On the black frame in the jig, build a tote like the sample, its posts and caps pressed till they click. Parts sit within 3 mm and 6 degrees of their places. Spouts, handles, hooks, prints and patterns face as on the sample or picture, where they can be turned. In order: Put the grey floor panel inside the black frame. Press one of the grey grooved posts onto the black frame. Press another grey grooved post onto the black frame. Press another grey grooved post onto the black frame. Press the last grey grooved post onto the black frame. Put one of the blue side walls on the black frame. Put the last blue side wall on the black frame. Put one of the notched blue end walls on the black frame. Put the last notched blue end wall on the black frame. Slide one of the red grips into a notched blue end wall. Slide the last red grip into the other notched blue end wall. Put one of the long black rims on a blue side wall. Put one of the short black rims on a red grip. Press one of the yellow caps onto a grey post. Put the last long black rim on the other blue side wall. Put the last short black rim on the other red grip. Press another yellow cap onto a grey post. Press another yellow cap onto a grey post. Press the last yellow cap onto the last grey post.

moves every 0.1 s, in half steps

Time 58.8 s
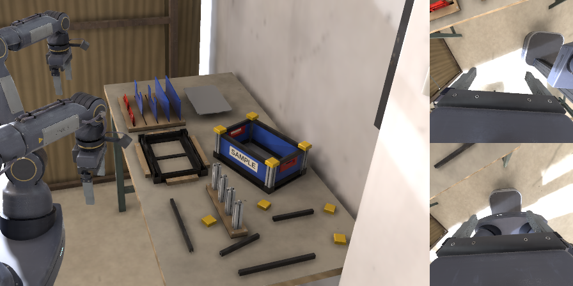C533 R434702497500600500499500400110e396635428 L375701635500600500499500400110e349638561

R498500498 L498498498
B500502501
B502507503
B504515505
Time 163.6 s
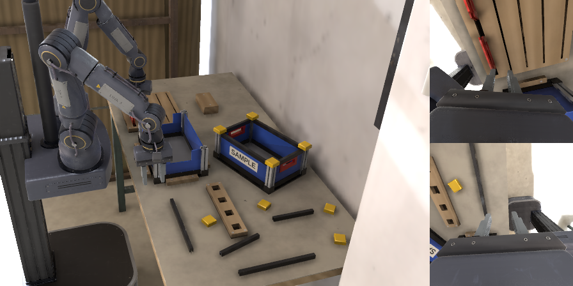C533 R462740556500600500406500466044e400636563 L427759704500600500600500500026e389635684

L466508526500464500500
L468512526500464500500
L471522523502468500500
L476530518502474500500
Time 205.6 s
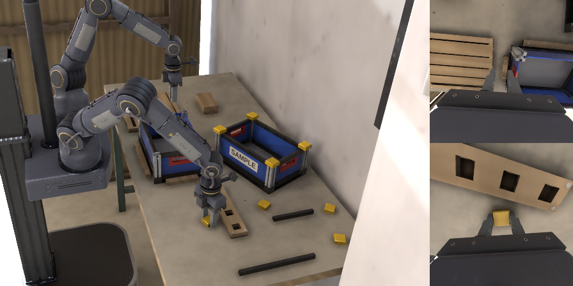C533 R507779555500600500564500423035e452664554 L465741695500600500533500406026e399640685

R498498500500500500464
hold
R498496502
R495484505
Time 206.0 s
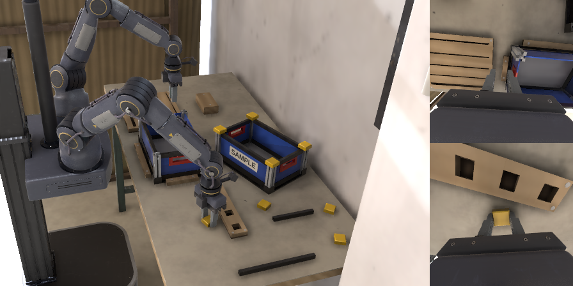C533 R507778554500600500564500423035e452664553 L465741695500600500533500406026e399640685

R487470512498502500500e484482501
R469456533498506500500
R453446550500510500500
R442440564500512500500
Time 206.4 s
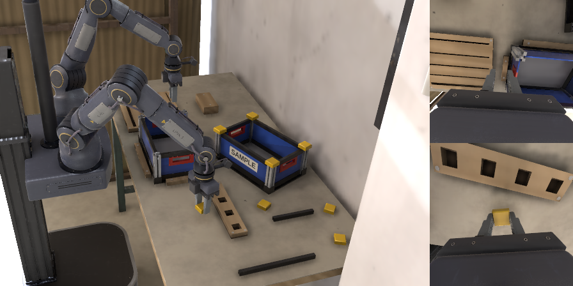C533 R500768562500600500560499420035e445656556 L465741695500600500533500406026e399640685

R436440567500512500500
R436442567502512500500
R436444567502514502500
R435444571500514502500
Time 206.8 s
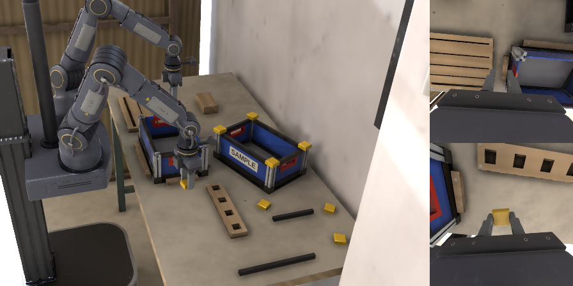C533 R486756577500600500551500414035e432645562 L465740695500600500533500406026e399640685

R435446569500512502500
R433444570502514500500
R435446571502514500500
R433450570500514502500
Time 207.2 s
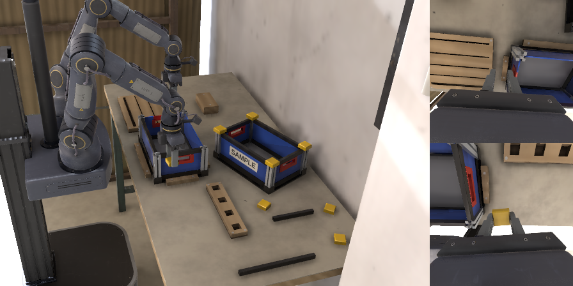C533 R472744593501600500542500409035e418638564 L465740695500600500533500406026e399640685

R433456572500514502500
R437472569500512500500
R448492557502510500500
R466510536502508502500
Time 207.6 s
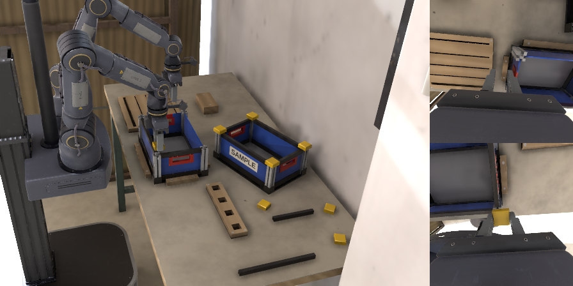C533 R461740605500600500535500406035e410637564 L465740695500600500533500406026e400640685

R482520517
hold
R498502502
hold
hold
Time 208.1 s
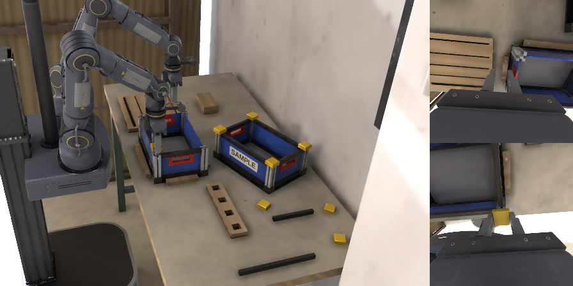C533 R459743607499600500533500406035e413637565 L465741695500600500533500406026e399640685

hold
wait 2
R498512500
R498522500500500498500
R500522500
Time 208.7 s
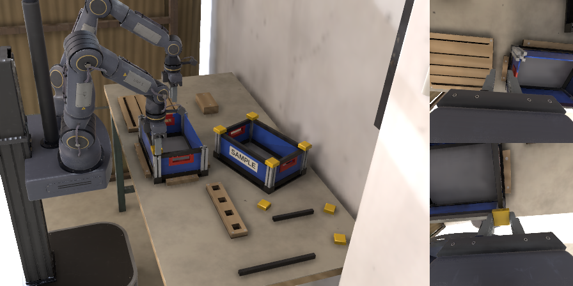C533 R459746607500600500533500406035e414637565 L465741695500600500533500406026e399640685

R500518500
R498518502
R498518502
R498516500
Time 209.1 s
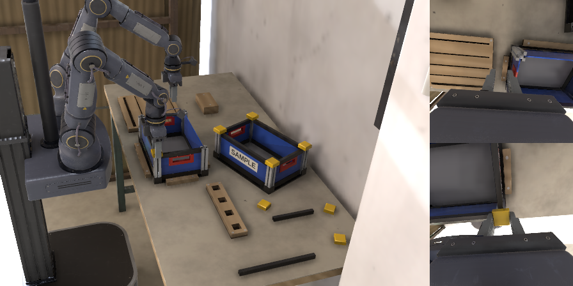C533 R459749607500600500533500406035e417637566 L465740695500600500533500406026e400640685

R498518500
hold
hold
R498512500
R498506500
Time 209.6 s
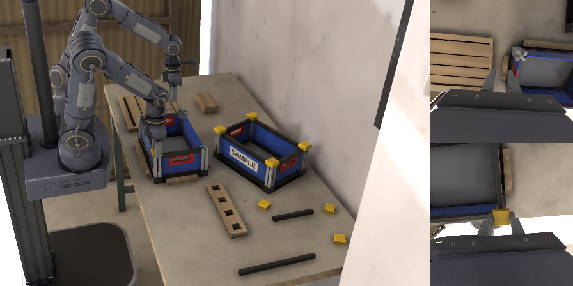C533 R459749607500600500533500406035e418638566 L465741695500600500533500406026e400640685

R498504500
hold
hold
R498504500500500500530 L498498518
R498502500 L498498540
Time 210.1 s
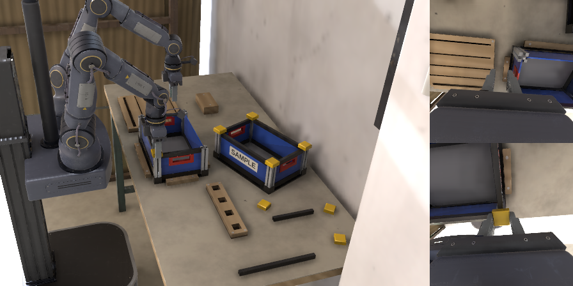C533 R459749607500600500533500406035e417638566 L465740697500600500533500406026e400640686

L496500571
R498500500 L496500593e509506535
R498498502 L495498607e513510539
R498492502 L495498609e513512545
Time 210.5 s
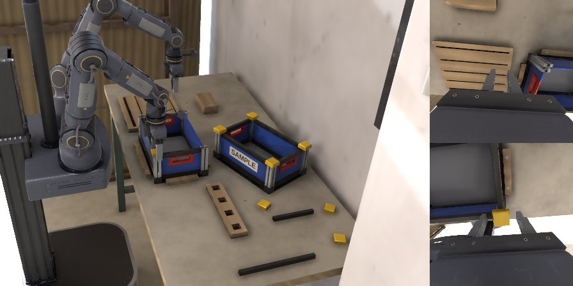C533 R459749607500600500533500406065e417638566 L465740719500600500533500406026e401641694

R498478500 L494500611e515514548
R500466498500502500500 L494500611e519518549
R509464485500514500500 L495498609e521522547
R521470467500526500500 L496498609
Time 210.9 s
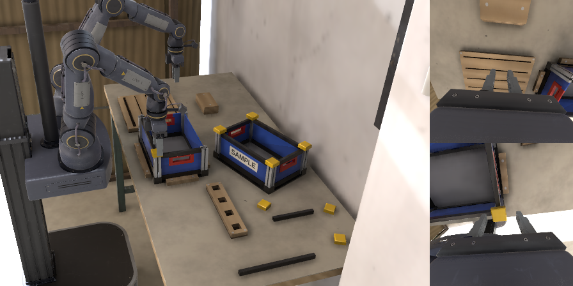C533 R460742605500600500526500403065e412637565 L464740744500600500533500406026e405645704

R527482458500534500500 L496500609
R531492457498538500500 L497500607
R531498457498538500500 L496500601
R529500459500538500500 L496500591
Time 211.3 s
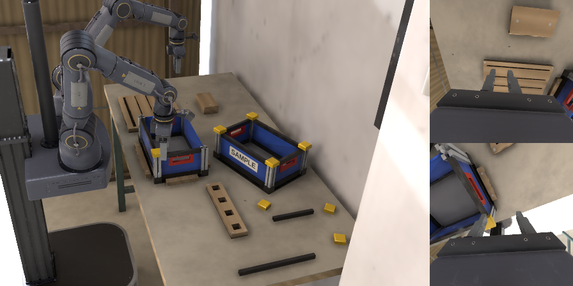C533 R468741596500600500498500400065e411637564 L463741767500600500533500406026e409652716

R523498466500532500500 L495498564
R518498473500522500500 L496498538
R507498483500512498500 L499498516
R501500494
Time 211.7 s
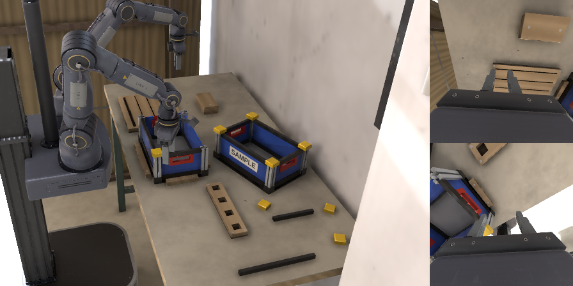C533 R471740591500600500483500401065e412637564 L463740774500600500533500406026e411656722

hold
hold
R498498500 L498498500
R498488500e502492498 L498490500e505494497
R498474500e504476499 L498474500e505478497
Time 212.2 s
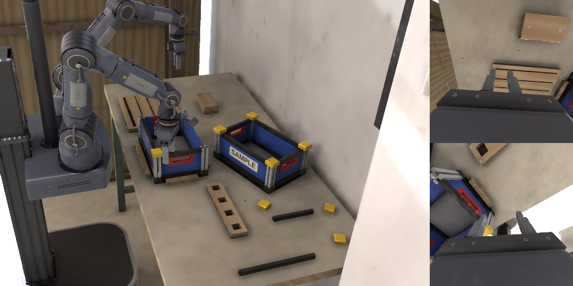C533 R471739591500600500483500401065e412636564 L463740774500600500533500406026e411656721

R498460500e504462501 L498458498e502464500
R498450500e500458500 L498448500e500458500
R498446500e496458499 L498448500e500460500
R498452498e500458500 L498452500e502460500
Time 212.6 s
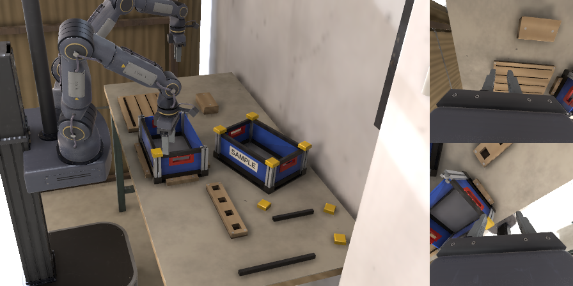C533 R471731591500600500483500401065e411627564 L463731774500600500533500406026e411647721

R498458500e504458501 L498458500e502460500
R498464500e508458502 L498462500e504462503
R498474500e512462500 L498472498e505466503
hold
